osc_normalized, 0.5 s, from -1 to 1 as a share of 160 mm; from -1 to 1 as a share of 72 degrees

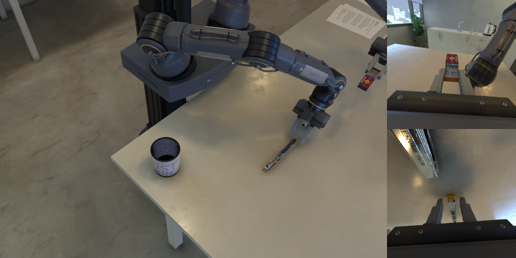R 521 5 777, 0 -57 -82, 100 0 0, 34. L 610 218 999, 9 -98 -18, -100 -10 1, 29. Base. Camera 864 -846 1923, -43 43 -79, 71 70 0

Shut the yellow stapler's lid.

[-0.002, -0.040, -0.062, 0.000, 0.000, 0.000, 0.82, 0.000, 0.000, 0.000, 0.000, 0.000, 0.000, 0.59, 0.000, 0.000, 0.000]
